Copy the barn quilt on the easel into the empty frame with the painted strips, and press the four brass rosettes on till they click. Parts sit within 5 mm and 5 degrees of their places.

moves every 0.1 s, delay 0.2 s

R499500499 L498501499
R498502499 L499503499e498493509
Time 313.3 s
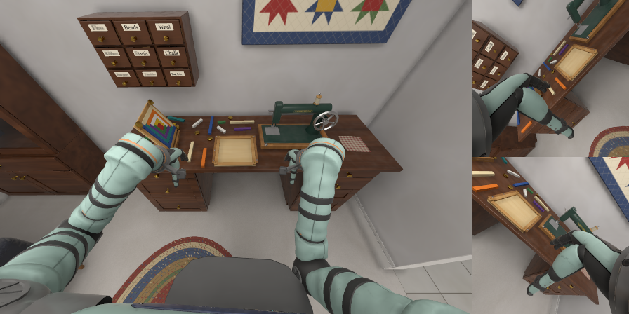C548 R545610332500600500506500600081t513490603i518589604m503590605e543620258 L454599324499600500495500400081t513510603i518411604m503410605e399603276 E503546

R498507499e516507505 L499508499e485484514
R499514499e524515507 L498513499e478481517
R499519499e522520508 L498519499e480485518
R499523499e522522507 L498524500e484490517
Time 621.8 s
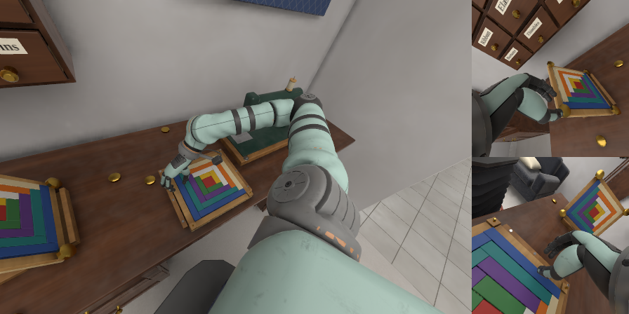C548 R472613316503600496420500440026t513520604i520559606m506559605e557553345 L407554253500600500581500441025t512479604i520441605m505442605e391532174 E446541

R460509512501502503500t500495500e467520502
R470515508502502503500
R480519504502502503500
R490517502
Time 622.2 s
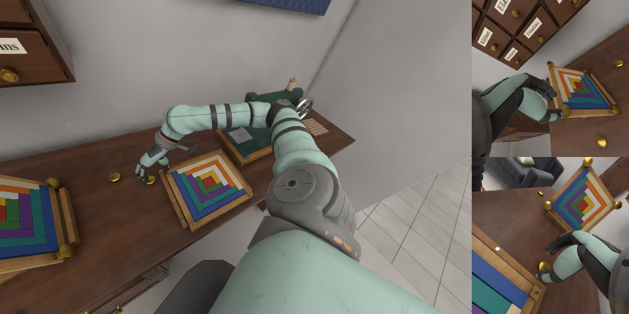C548 R453614322499600496418497442045t513511604i520568606m506568606e543561347 L407554253500600500581500441025t512479604i520441605m505442605e391532174 E446541

R497512500
R500506499
hold
hold
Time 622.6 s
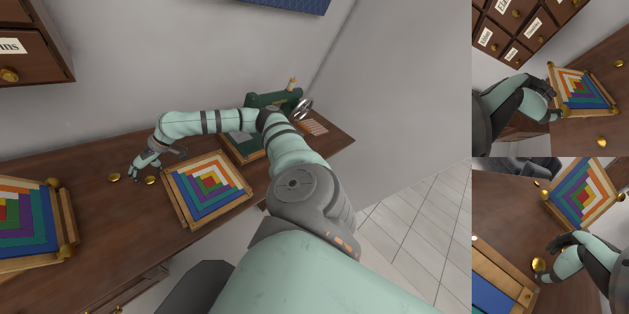C548 R447620324497600498418496444046t513510604i520569606m506569606e538566346 L407554253500600500581500441025t512479604i520441605m505442605e391532174 E446541

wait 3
R501500498
hold
hold
R498504497
R496508497
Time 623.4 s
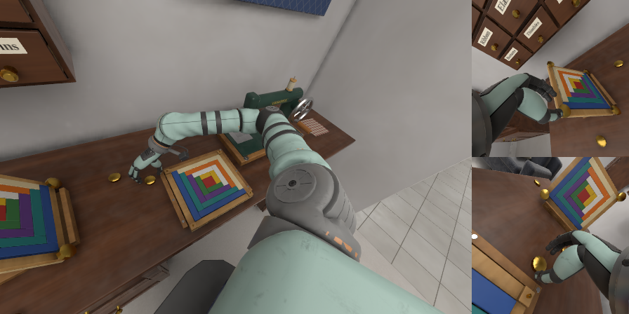C548 R447621324496600498417496444046t513510604i520569606m506569606e539567346 L407554253500600500581500441025t512479604i520441605m505442605e391532174 E446541

R497511498
R499512498
R500509498
R500506498
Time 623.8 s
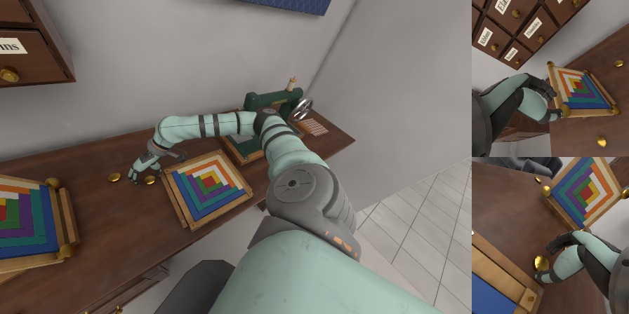C548 R446625324497600498418496444046t513510604i520569606m506569606e537569345 L407554253500600500581500441025t512479604i520441605m505442605e391532174 E446541

hold
hold
hold
Rt500506501i500494500m500494500
Rt500511501i500489500m500488500
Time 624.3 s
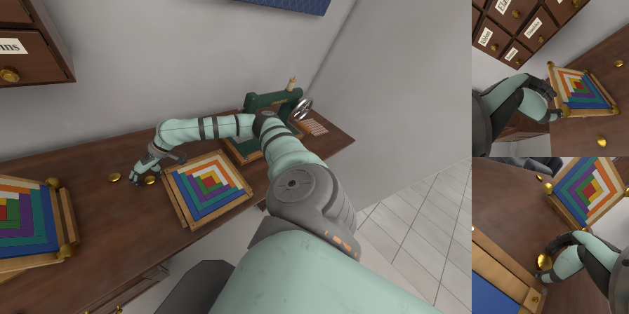C548 R446627324497600498417496444045t513511604i520569606m506569606e537570345 L407554253500600500581500441025t512479604i520441605m505442605e391532174 E446541

Rt500504500i500499500m500499500
Rt500511498i499497499m500497499
Rt501518496i499494498m499494498
Rt501521495i499490498m499490497
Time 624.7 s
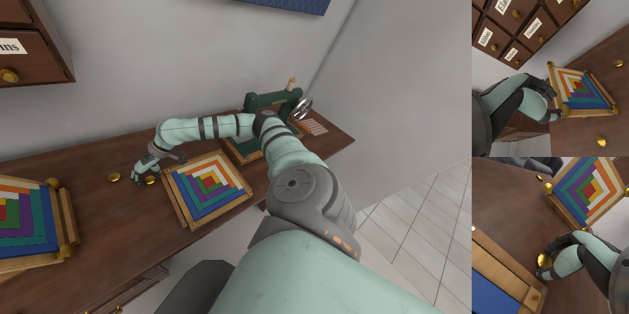C548 R446626324497600498417496444035t513515605i520563606m506562606e537570345 L407554254500600500581500441025t512479604i520441605m505442605e391532174 E446541

hold
Rt501515496
R500498497
R500493497
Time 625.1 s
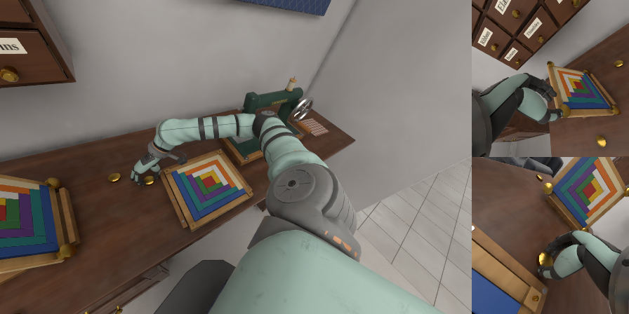C548 R446627324497600498417496444027t513521604i520560605m505560605e537570345 L407554253500600500581500441025t512479604i520441605m505442605e391532174 E446541

R501483499
R503472500
R510471504
R520479511
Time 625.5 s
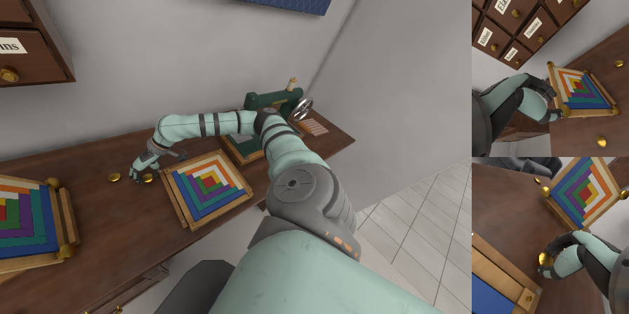C548 R447621324496600498417496444027t513521604i520560605m505560605e538568345 L407554253500600500581500441025t512479604i520441605m505442605e391532174 E446541

R525489515
R523498514
R517504510
R511505506
